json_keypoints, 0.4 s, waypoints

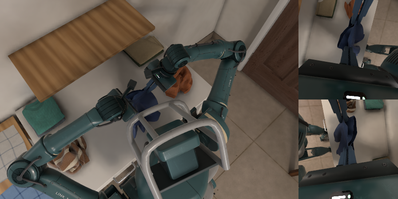R 307 -151 1132, 23 41 -88, 97 -1 25, 4. L 312 -55 1134, 22 -47 -86, -97 0 -25, 3. Base. Camera 7 129 1891, 31 -30 -90, -68 -73 1
{"right": {"points": [279.5, -199.9, 1238.1, 295.6, -150.5, 1129.3, 318.7, -150.7, 1135.3]}, "left": {"points": [285.5, 0.5, 1236.8, 300.5, -55.4, 1131.1, 322.8, -55.4, 1136.8]}, "base": [0.0, 0.0, 0.000]}

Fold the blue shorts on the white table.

{"right": {"points": [293.8, -199.9, 1222.5, 312.5, -150.4, 1114.3, 331.8, -150.5, 1119.5]}, "left": {"points": [298.8, 1.6, 1222.0, 315.0, -54.3, 1116.6, 335.0, -54.3, 1121.6]}, "base": [0.2, 0.0, 0.000]}
